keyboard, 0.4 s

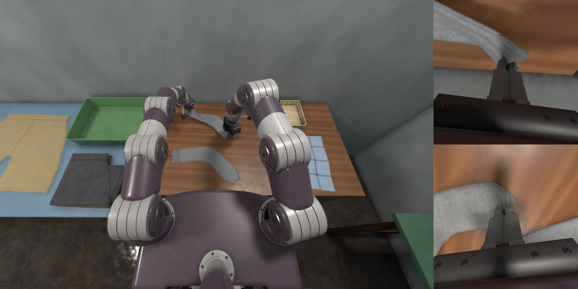R 77 778 503, -1 100 1, 45 1 -89, 4. L -166 773 693, 8 91 42, -98 0 18, 4. Base. Head 0 60. Camera 1640, 0 87 49, 100 0 0

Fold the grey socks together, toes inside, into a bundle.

R> d8 r28 s45 q3 z2 L> a5 r25 s67 k13 q3 j2 x4
